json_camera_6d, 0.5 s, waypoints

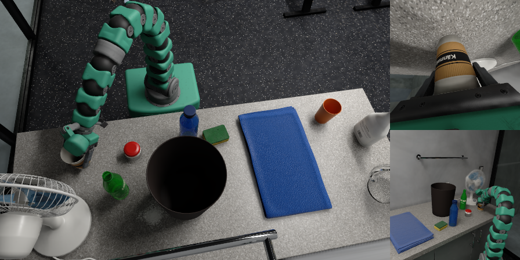R -429 100 1006, -37 83 41, 86 47 -18, 81. Camera 1039, 4 -43 -90
{"arm": {"position": [-0.429, 0.100, 1.006], "rotation": [0.347, -0.282, 0.894, 0.861, 0.475, -0.184], "gripper": 0.081}}

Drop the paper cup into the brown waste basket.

{"arm": {"position": [-0.427, 0.085, 0.974], "rotation": [0.347, -0.282, 0.895, 0.861, 0.474, -0.184], "gripper": 0.078}}
